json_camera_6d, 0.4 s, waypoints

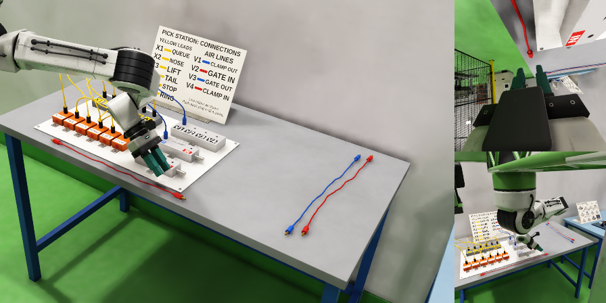R -202 55 1554, 54 83 9, 52 -42 75, 26. Base. Camera 1813, 8 -85 -53
{"arm": {"position": [-0.202, 0.055, 1.554], "rotation": [-0.663, 0.361, 0.656, 0.515, -0.416, 0.749], "gripper": 0.026}, "base": [0.000, 0.000, 0.000]}

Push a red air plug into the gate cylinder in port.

{"arm": {"position": [-0.158, 0.122, 1.560], "rotation": [-0.672, 0.357, 0.649, 0.507, -0.418, 0.754], "gripper": 0.026}, "base": [0.000, 0.000, 0.000]}
